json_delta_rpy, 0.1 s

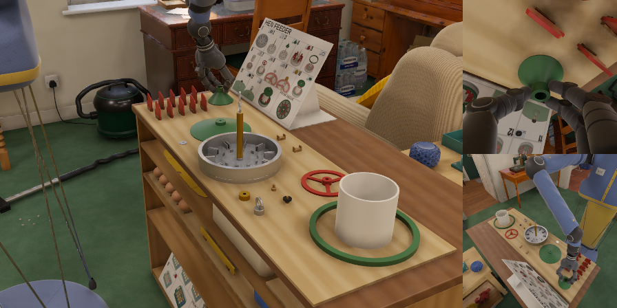R 790 194 64, 36 22 -91, -50 87 1, 23, tips 0 -24 176, 15 23 178, -15 20 178. Base. Camera 66 -1439 706, 38 81 -46, 90 -43 -1

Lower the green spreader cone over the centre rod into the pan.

{"arm": {"position": {"x": -0.2, "y": -1.1, "z": 8.4}, "rotation": {"roll": 0.0, "pitch": -0.1, "yaw": 0.3}, "grip": 0.05, "thumb": {"thumb_x": 0.0, "thumb_y": 2.5, "thumb_z": -0.7}, "index": {"index_x": 0.0, "index_y": -1.8, "index_z": -0.3}, "middle": {"middle_x": 0.0, "middle_y": -1.5, "middle_z": -0.2}}}
